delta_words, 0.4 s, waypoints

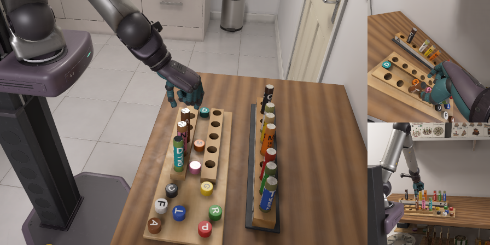R 1 519 676, 0 100 -1, 99 0 -16, 28, tips 15 17 124, 15 76 126, 6 44 74, -10 40 66, -22 39 59. Base. Camera 685, 0 65 76, 100 1 0

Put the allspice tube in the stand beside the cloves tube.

R down 41 close 12t500508500i500489500m500500500r500500500l500500500 B500500500
